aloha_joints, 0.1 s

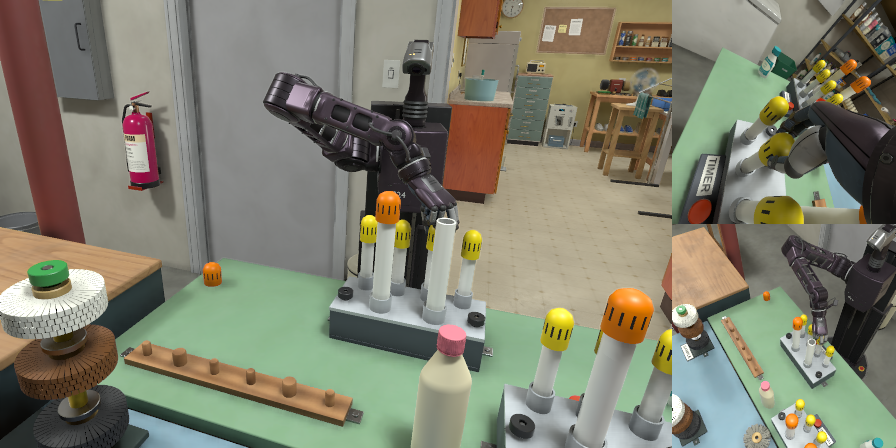R joints 127 31 -115 114 99 -40 37, 448 26 1112, -4 5 -100, 67 74 1, 27, tips 12 20 104, 20 59 105, 4 59 104, -8 36 47, -19 35 43. Torso joints 674. Base. Camera 1281 -122 1451, -93 -6 -37, -8 100 3
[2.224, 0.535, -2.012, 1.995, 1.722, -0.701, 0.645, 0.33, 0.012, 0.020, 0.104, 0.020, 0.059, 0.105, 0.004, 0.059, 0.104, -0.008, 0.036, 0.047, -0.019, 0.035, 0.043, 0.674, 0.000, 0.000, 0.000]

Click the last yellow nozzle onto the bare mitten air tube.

[2.210, 0.524, -2.041, 2.003, 1.687, -0.675, 0.671, 0.15, 0.017, 0.060, 0.083, 0.017, 0.036, 0.097, 0.004, 0.038, 0.095, -0.008, 0.036, 0.047, -0.018, 0.035, 0.043, 0.674, 0.000, 0.000, 0.000]
